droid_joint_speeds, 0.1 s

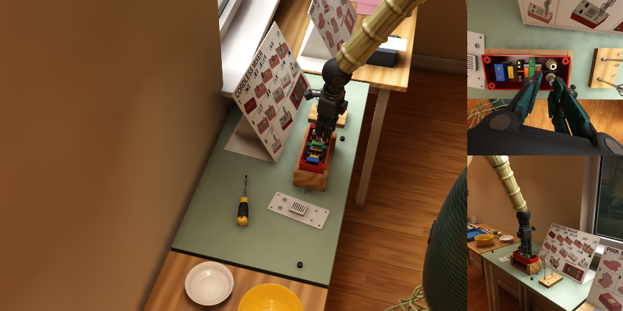R joints 155 21 -3 127 -40 -28 31, 578 -340 149, 6 -1 -100, -13 -99 0, 23. Torso joints 626. Base. Camera 286 888 1393, 31 -60 -74, -91 -42 -4

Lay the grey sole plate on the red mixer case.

[0.00, -0.17, 0.31, 0.10, 0.18, 0.04, 0.13, 0.43, 0.000, 0.000, 0.000, 0.00]
